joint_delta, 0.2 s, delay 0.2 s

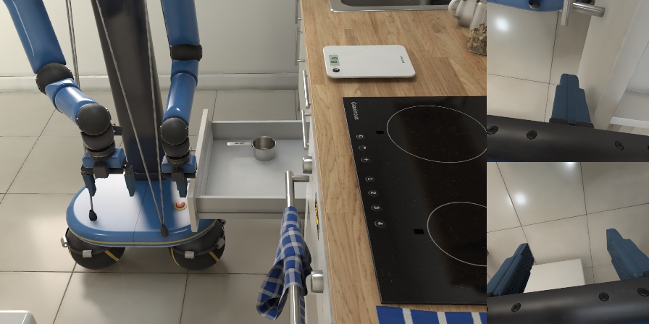R joints -36 19 85 0 -104 36, 456 62 210, 0 0 -100, 0 100 0, 94. L joints 0 -19 101 0 -82 0, 306 214 67, 0 0 -100, 0 100 0, 0. Torso joints 535. Camera 1465 485 1115, -78 -6 -63, -4 100 -4

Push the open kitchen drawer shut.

R499501498500500501500 L616510483426519397501
